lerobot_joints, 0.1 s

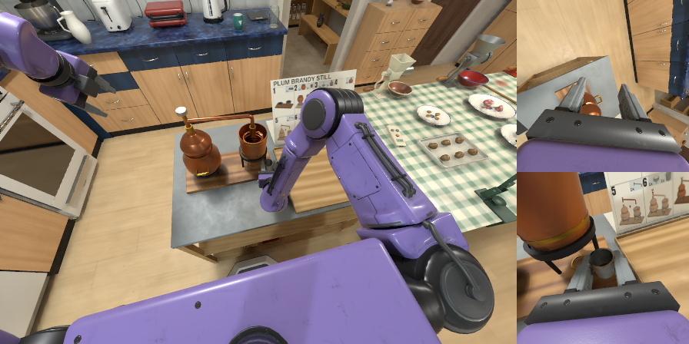R joints 108 -4 19 115 -5 98 136, 524 -158 832, 92 -18 -34, -19 -98 1, 39. L joints 151 40 33 91 97 66 76, 622 299 1156, 52 2 -86, 76 -47 45, 60. Torso joints 747. Base. Camera 118 -16 1449, 52 -12 -84, -23 -97 0
{"right_j1.pos": 108.1, "right_j2.pos": -4.1, "right_j3.pos": 19.0, "right_j4.pos": 114.6, "right_j5.pos": -4.8, "right_j6.pos": 98.3, "right_j7.pos": 136.0, "right_grip.pos": 42, "left_j1.pos": 151.2, "left_j2.pos": 40.1, "left_j3.pos": 32.9, "left_j4.pos": 91.5, "left_j5.pos": 97.2, "left_j6.pos": 66.4, "left_j7.pos": 75.9, "left_grip.pos": 64, "t1.pos": 746.9, "forward.pos": 0.0, "left.pos": 0.0, "turn_left.pos": 0.0}

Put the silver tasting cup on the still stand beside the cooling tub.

{"right_j1.pos": 106.5, "right_j2.pos": -6.1, "right_j3.pos": 18.4, "right_j4.pos": 112.0, "right_j5.pos": -11.0, "right_j6.pos": 94.3, "right_j7.pos": 136.6, "right_grip.pos": 0, "left_j1.pos": 151.2, "left_j2.pos": 40.1, "left_j3.pos": 32.9, "left_j4.pos": 91.4, "left_j5.pos": 97.2, "left_j6.pos": 66.4, "left_j7.pos": 75.9, "left_grip.pos": 64, "t1.pos": 746.7, "forward.pos": 0.0, "left.pos": 0.0, "turn_left.pos": 0.0}
